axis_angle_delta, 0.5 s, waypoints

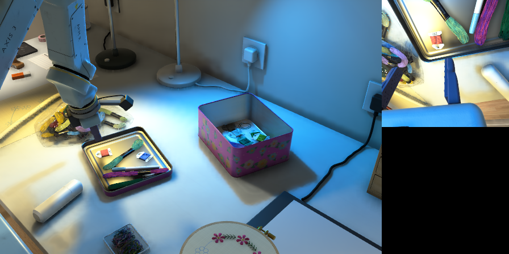R 462 230 95, 22 10 -97, -38 -91 -17, 72. Camera 68 -511 684, 56 59 -58, 72 -70 -2

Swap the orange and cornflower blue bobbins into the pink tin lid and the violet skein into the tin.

position: -2.6 -1.4 3.9; rotation: 0.67 -0.75 0.03 7.1
